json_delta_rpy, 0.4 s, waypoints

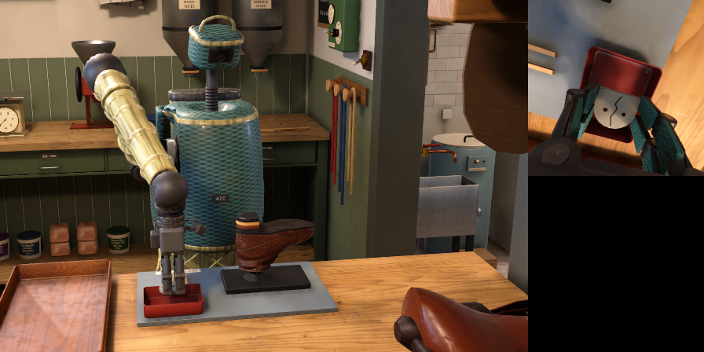R 857 -219 938, 0 0 -100, 100 -3 0, 56. Camera 2426 -344 1629, -94 21 -26, 22 98 0

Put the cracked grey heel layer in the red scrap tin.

{"arm": {"position": {"x": -2.5, "y": -1.8, "z": -8.0}, "rotation": {"roll": -0.1, "pitch": 0.2, "yaw": -0.7}, "grip": 0.41}}
